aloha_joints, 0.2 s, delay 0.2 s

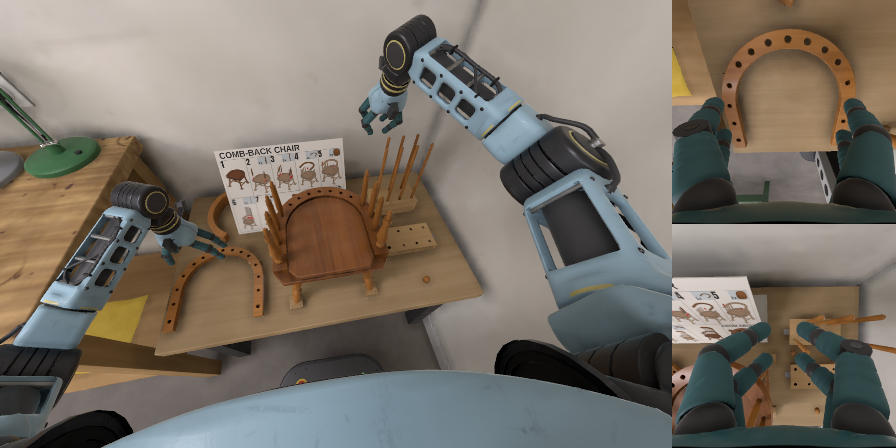R joints 85 29 -68 66 64 -84 121, 682 -202 377, 43 2 -90, 3 -100 0, 24, tips 19 -20 131, 19 20 131, -19 20 131, -19 -20 131. L joints 26 44 -23 94 49 -101 110, 478 331 159, -1 0 -100, 0 -100 0, 112, tips 19 66 131, 19 -66 131, -19 -66 131, -19 66 131. Torso joints 627. Base. Head -8 54. Camera 130 -12 716, 57 -8 -82, -14 -99 0
[0.447, 0.760, -0.410, 1.645, 0.859, -1.768, 1.924, 1.00, 0.019, 0.066, 0.131, 0.019, -0.066, 0.131, -0.019, -0.066, 0.131, -0.019, 0.066, 0.131, 1.483, 0.507, -1.188, 1.149, 1.120, -1.462, 2.117, 0.21, 0.019, -0.020, 0.131, 0.019, 0.020, 0.131, -0.019, 0.020, 0.131, -0.019, -0.020, 0.131, 0.627, 0.000, 0.000, 0.000, -0.139, 0.948]

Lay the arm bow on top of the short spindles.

[0.433, 0.770, -0.401, 1.662, 0.865, -1.767, 1.928, 1.00, 0.019, 0.066, 0.131, 0.019, -0.066, 0.131, -0.019, -0.066, 0.131, -0.019, 0.066, 0.131, 1.484, 0.517, -1.187, 1.175, 1.119, -1.470, 2.131, 0.21, 0.019, -0.020, 0.131, 0.019, 0.020, 0.131, -0.019, 0.021, 0.131, -0.019, -0.020, 0.131, 0.627, 0.025, -0.019, 0.001, -0.139, 0.948]
